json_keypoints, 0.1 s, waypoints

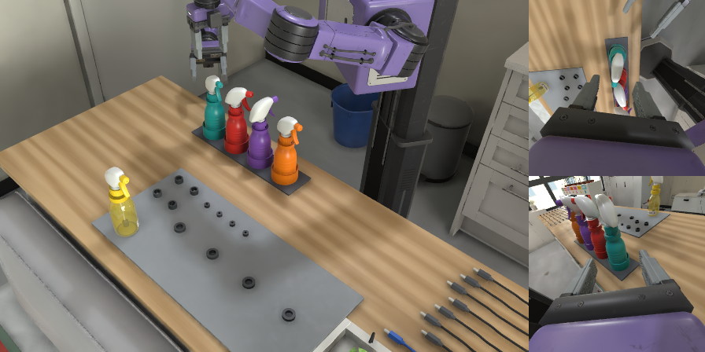R 458 -125 127, 10 96 -26, 99 -10 0, 76. L 462 -8 276, 1 2 -100, -95 -30 -1, 60. Base. Camera 600 1220 945, -17 -72 -67, -98 22 0
{"right": {"points": [446.4, -240.4, 158.6, 410.6, -120.2, 127.4, 506.0, -130.0, 127.6]}, "left": {"points": [461.7, -9.7, 395.6, 424.4, -19.7, 275.2, 500.3, 4.2, 276.0]}, "base": [0.0, 0.0, 0.000]}

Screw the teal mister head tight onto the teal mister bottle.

{"right": {"points": [447.6, -242.1, 160.2, 411.9, -121.9, 128.8, 507.3, -132.0, 128.5]}, "left": {"points": [462.3, -9.7, 397.0, 424.9, -19.7, 276.6, 500.7, 4.7, 277.4]}}
